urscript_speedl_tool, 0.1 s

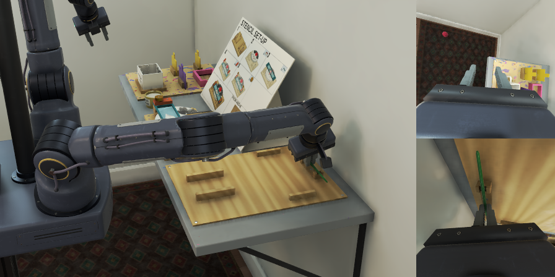R 261 812 1409, 8 84 54, -93 26 -27, 5. L -389 673 2024, 8 84 54, 92 -27 28, 45. Base. Camera 838, -1 47 88, 100 1 0

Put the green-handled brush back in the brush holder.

speedl(in_tool([0.000, 0.000, 0.000, 0.00, 0.00, 0.00]), a=5) # right
rq_move(214) # right
speedl(in_tool([0.000, 0.000, 0.000, 0.00, 0.00, 0.00]), a=5) # left
rq_move(151) # left
set_base([0.000, 0.000, 0.00])
